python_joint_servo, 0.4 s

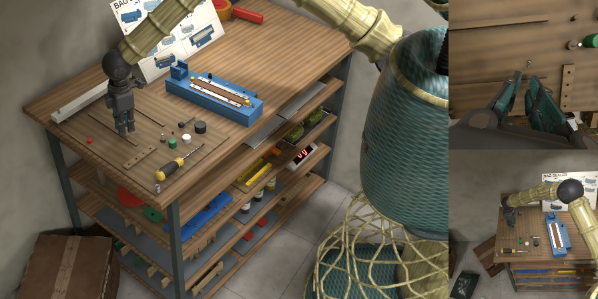R joints 125 13 18 80 -29 -50 -8, 889 -215 60, 2 1 -100, -46 89 0, 18. Torso joints 578. Base. Camera 601 1131 1276, -1 -71 -70, -100 1 0
arm.servo_j([2.183, 0.235, 0.316, 1.397, -0.506, -0.865, -0.142])
arm.gripper.move(0.018)
torso.move(0.578)
base.move(0.000, 0.000, 0.000)

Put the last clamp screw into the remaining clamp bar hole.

arm.servo_j([2.271, 0.324, 0.279, 1.627, -0.571, -0.447, -0.108])
